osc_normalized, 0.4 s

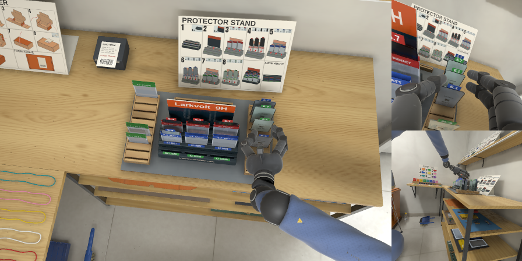R 950 -272 1045, 90 -13 -41, -2 -96 26, 44, tips 0 -34 177, 15 32 178, -15 33 179. Base. Camera 518 -47 2200, 36 0 -93, 1 -100 0

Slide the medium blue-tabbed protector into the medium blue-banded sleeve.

[0.006, -0.001, -0.086, 0.000, -0.006, 0.000, 0.52, 0.000, 0.023, -0.003, 0.000, -0.016, -0.003, 0.000, -0.022, -0.003, 0.000, 0.000, 0.000]
